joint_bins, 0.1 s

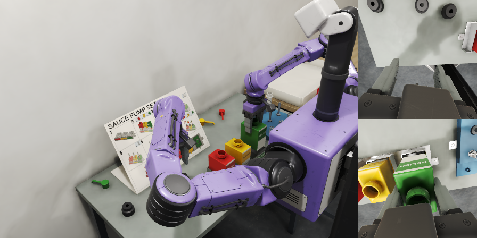R joints 125 48 59 129 -48 -88 99, 382 -148 144, 0 0 -100, -3 -100 0, 58. L joints 153 72 41 127 -34 -111 68, 387 291 219, 0 0 -100, -26 -97 0, 68. Torso joints 718. Base. Camera -245 817 925, 63 -56 -54, -69 -72 -7

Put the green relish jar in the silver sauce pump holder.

126 127 127 127 125 130 128 146 128 128 128 128 128 128 128 184 128 128 128 128
